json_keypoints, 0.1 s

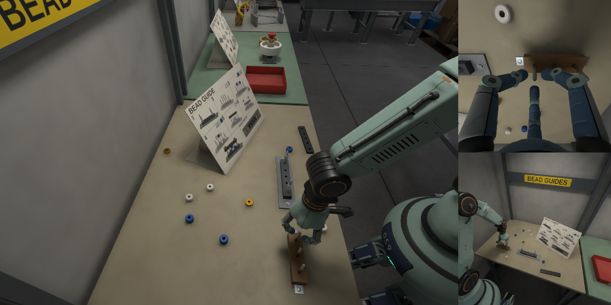R 383 13 90, 0 0 -100, 55 84 0, 26, tips 0 -21 147, 18 10 146, -18 10 146. Base. Camera 568 314 703, 3 -70 -71, -100 -4 -1
{"arm": {"points": [382.2, 13.0, 210.1, 370.1, -5.9, 90.0, 395.1, 32.4, 90.2], "thumb": [0.0, -20.9, 146.7], "index": [18.2, 10.3, 146.2], "middle": [-18.1, 10.2, 146.4]}, "base": [0.0, 0.0, 0.000]}

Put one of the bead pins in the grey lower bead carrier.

{"arm": {"points": [382.1, 13.0, 202.2, 370.1, -6.0, 82.2, 395.1, 32.4, 82.3], "thumb": [0.0, -21.0, 146.7], "index": [18.6, 10.4, 146.3], "middle": [-18.5, 10.1, 146.4]}}
